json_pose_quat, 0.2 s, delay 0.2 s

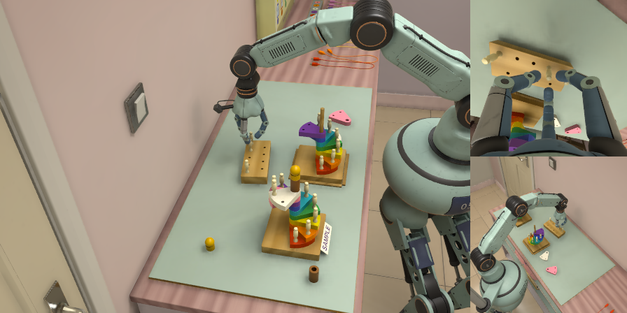R -352 -538 97, 0 0 -100, -77 64 0, 29, tips 0 -23 146, 19 11 147, -19 11 147. Base. Camera 797 -948 978, -75 23 -62, 35 94 -7
{"arm": {"position": [-0.352, -0.538, 0.097], "rotation": [0.001, 0.427, -0.904, 0.000], "gripper": 0.029, "thumb": [0.000, -0.023, 0.146], "index": [0.019, 0.011, 0.147], "middle": [-0.019, 0.011, 0.147]}, "base": [0.000, 0.000, 0.000]}

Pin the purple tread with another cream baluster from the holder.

{"arm": {"position": [-0.352, -0.538, 0.074], "index": [0.019, 0.012, 0.147], "middle": [-0.020, 0.011, 0.147]}}
